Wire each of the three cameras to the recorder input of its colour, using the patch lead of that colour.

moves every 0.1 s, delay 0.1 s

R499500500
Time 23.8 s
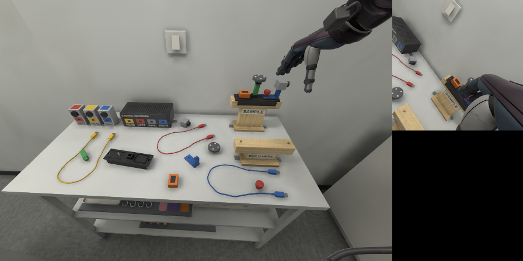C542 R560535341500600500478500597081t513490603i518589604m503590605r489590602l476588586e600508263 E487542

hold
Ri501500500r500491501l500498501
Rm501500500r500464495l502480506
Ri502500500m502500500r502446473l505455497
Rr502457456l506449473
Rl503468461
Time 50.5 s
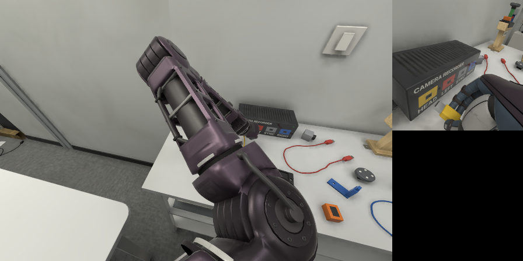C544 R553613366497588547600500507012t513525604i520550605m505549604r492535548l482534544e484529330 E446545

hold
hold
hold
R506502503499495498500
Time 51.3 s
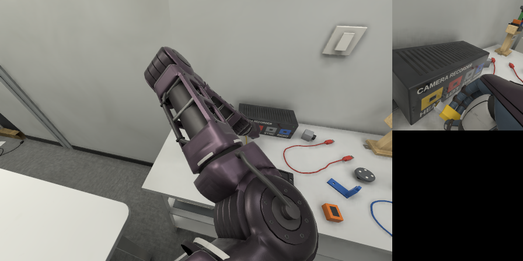C544 R556616369497589545599496514012t513525605i520550605m505550605r491535547l482535543e486534333 E446545

R502500506
R502500503
R502501501
R502501499499501500500
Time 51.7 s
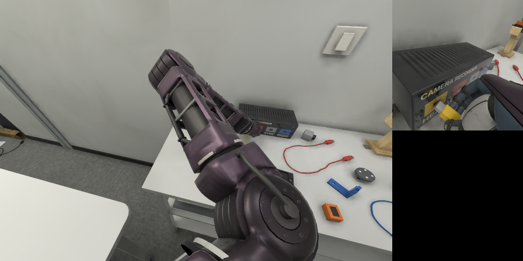C544 R557616372497589546599496515012t513525605i520550605m505550605r491535547l482535543e488535333 E446545

R502500500497503500500i500496499m499495497r500501499
R500498501492509500500
R497497503488514500500
R494494505483521501500
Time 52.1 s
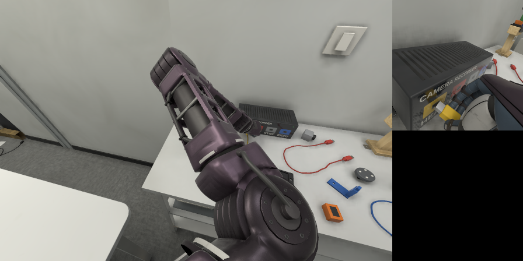C544 R558617372499591542599496510012t513525605i520550605m505549605r491536547l482535543e489533334 E446545

R493493507480524502500
R494493505485518502500
Rt502512496i499495499m500494498
R498499501499502500500t503514495i499494498m500493497
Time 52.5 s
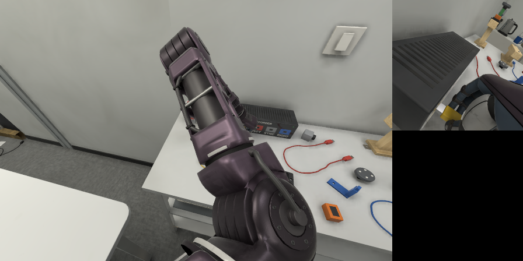C544 R556615373506598520599497484012t511525605i520550605m505550605r491536547l482535543e496525334 E446545

hold
hold
hold
R500500501500498500500t504523491i498488496m500488495r500500501l500500501
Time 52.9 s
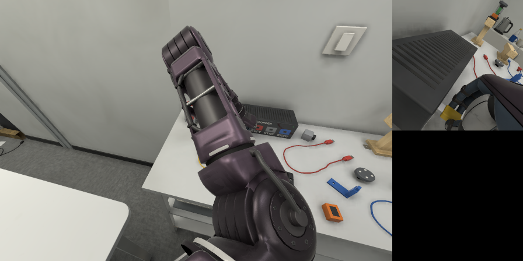C544 R556615373506598518598497482012t512526604i520550605m505550605r491536547l482535543e497525334 E446545

R500501502t506534482i497482492m499482490
R500501503501498500500t506536480i496481492
R499500504t506537479i495481491m498481489
R498500506501500500500r500500499l500500499
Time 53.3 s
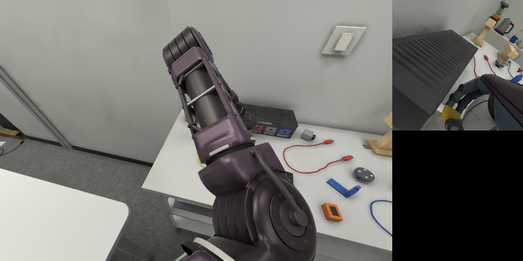C544 R556615374506598518598497483010t512527604i526548605m507549605r491536548l481535543e497525335 E446545

R497500507501501500500t507537479
R499500507502503500500
R500500508503504500500
R500500507503506499500
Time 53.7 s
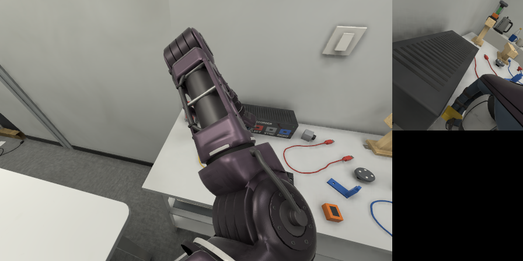C544 R556615375506598519598497480010t511527604i515550605m505549604r491536547l481535542e497526335 E446545

R500501509502506499500
R500501510502506499500
R501501510503506500500
R501501510503505500500
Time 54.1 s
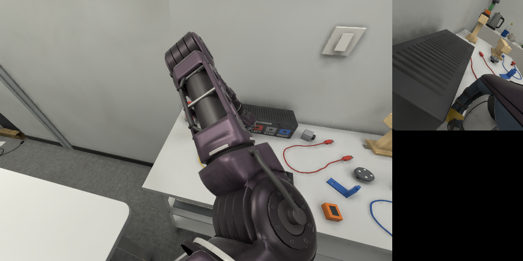C544 R556615377509598519596497471010t508527604i515549605m505549605r491536547l481535542e498528336 E446545

R501501510503504499500
R500501508502503499500
R499501508502502499500
R499501508502501500500
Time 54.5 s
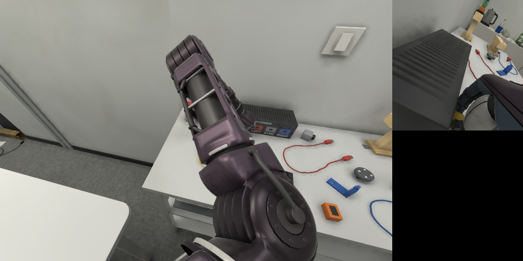C544 R557615378511597520594496465009t506528603i515549605m505550605r491536547l481535542e498529337 E446545

Rt512536480i501481491m499481489
R500501508502500500500
hold
hold
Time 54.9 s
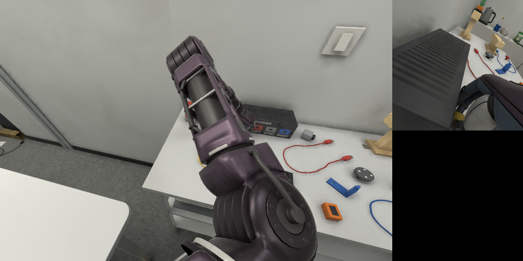C544 R557615378512597520593497463009t505528603i520548605m505550605r491536547l481535542e498530337 E446545

hold
R499501505500492501500
R498501502499485501500
R498501499498483501500
R499500498497485501500
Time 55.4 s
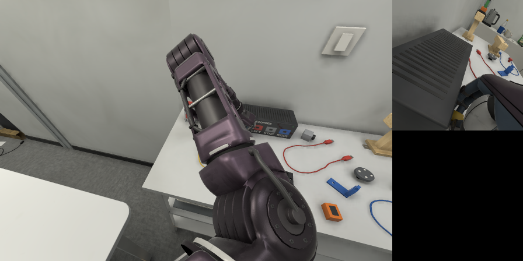C544 R556615378509598520595497470010t507527603i521549605m505550605r491536547l481535542e498528337 E446545

R499500498498490501500
Rt506537479m499482491
hold
hold
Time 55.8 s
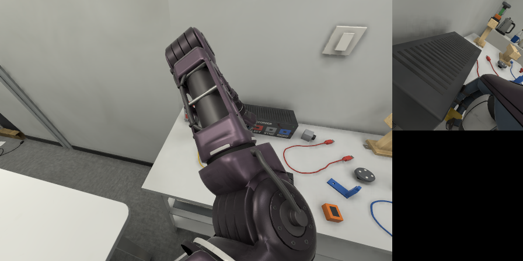C544 R556615376505598518599498483010t511527604i521550605m505549605r491536547l481535542e498526335 E446545

Rt502521492i497490496m499491495
R499499500t500499500i499500500m499500500
R499498499t500498500i500502500m499502500
R499497498t500496500i501503500m499503500
R499495497t501491500i501509500m500510500r500500501l500500501
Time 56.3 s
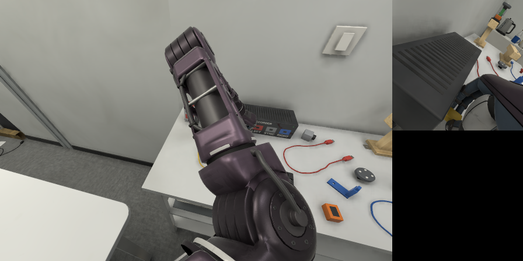C544 R556615376505598518599498483014t511525604i521552606m505551605r491536547l481535542e498525335 E446545

R499492495501500500500t501483500i500519499m500518499r500497503l501498503
R498487489503500499500t501487500i499516499m500515499r500498505l500499503
R497484483504500499500t501493500i498508500m500508500r500499503l501498505
R496483477505500499500r500500502l500500503
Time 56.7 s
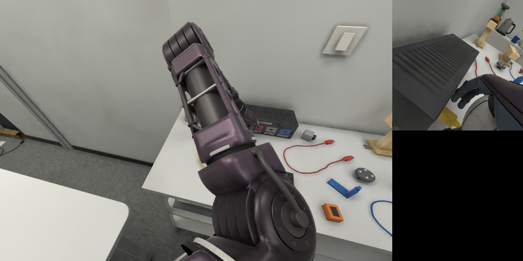C544 R556612374506598520599498484044t512511604i522568605m505567605r492534550l482534545e496523333 E446545

R496486475506500499500r500500502l500500502
R497490478505500499500l500500501
R497493484503500499500r500500502l500500501
R498497491r500500502
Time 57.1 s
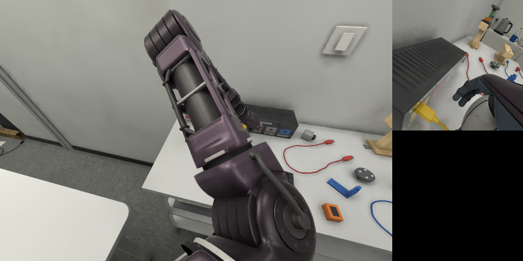C544 R554607366507596527599497484047t512510604i520569605m505568605r492534553l481534548e490518329 E446545

R499499496501500500500l501500501
Rr500500502
R500499499
hold
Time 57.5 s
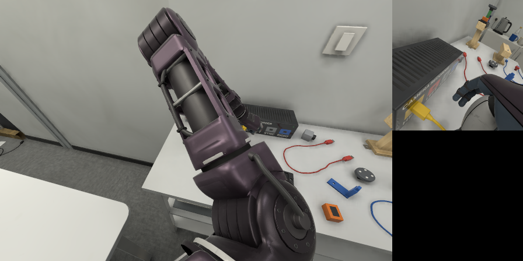C544 R554606364507596528599498484047t512510604i520569605m505568605r492534555l482533549e488517328 E446545

R499497496t500496500i500504500m500505500l500499501
R498493490500500501500
R497489485500499502500
R496487483
R497490486
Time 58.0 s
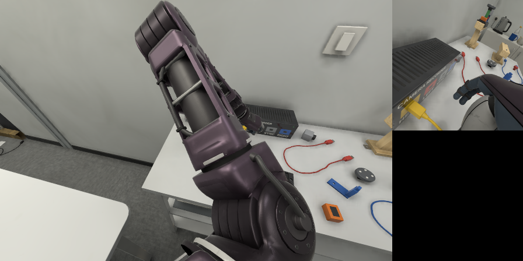C544 R553604361506596528599499484054t512506604i520573606m505573605r492534556l482532550e488514326 E446545

R498494492500500501500
hold
hold
hold
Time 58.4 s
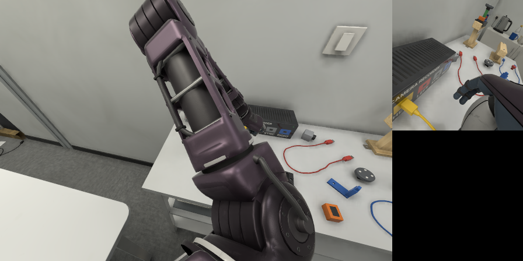C544 R553601358504596528599500485055t512506604i520573605m505573605r492534556l482532550e488511324 E446545

B499500500
B492497501
B480492501
B466486502
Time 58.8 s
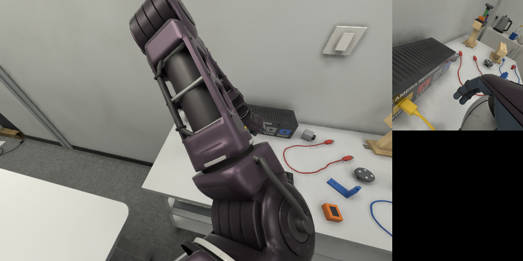C544 R553601358504596528599500485055t512506604i520573605m505573605r492534556l482532550e489511323 E446545

B454482503
B446479504
B442478504
B443478504
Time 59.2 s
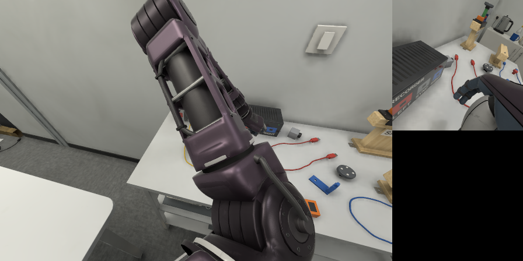C544 R553601358504596528599500484055t512506604i520573605m505573605r492534556l482532550e489511324 E446545

B448480504
B456483503
B468487502
B483493501
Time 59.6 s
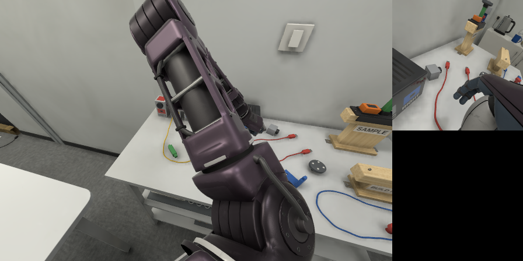C544 R552601358504596528599500485055t512506604i520573605m505573605r492534556l482532550e487511324 E446545

hold
hold
hold
hold
